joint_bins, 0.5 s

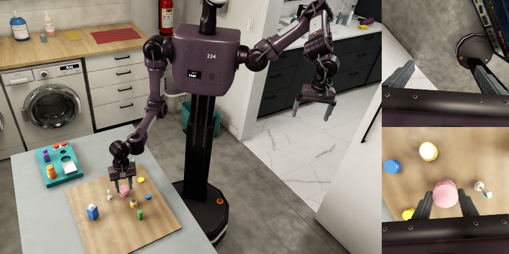R joints 6 -3 4 89 40 -89 105, 478 -272 50, 8 4 -100, 52 -85 1, 46. L joints 23 135 -16 120 -77 41 109, 308 452 451, 0 0 -100, 0 -100 0, 110. Torso joints 912. Base. Camera 1331 112 1085, -79 -10 -60, -16 99 5

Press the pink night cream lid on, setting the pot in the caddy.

138 140 111 107 132 121 140 84 127 128 129 128 128 128 128 255 128 128 128 128
